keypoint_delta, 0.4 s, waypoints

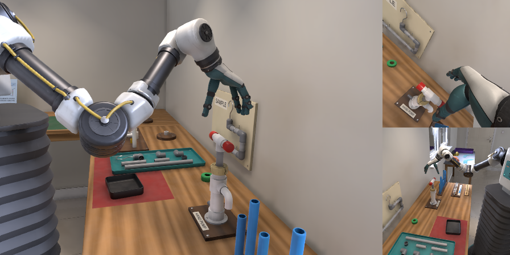R 96 160 791, 1 100 0, 89 -1 45, 96, tips 15 -12 123, 21 106 124, 4 106 125, -13 107 122, -28 104 102. Base. Camera 1313, 1 26 97, 100 -3 0

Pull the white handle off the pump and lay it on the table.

R498502503500500500499500501 B500500501
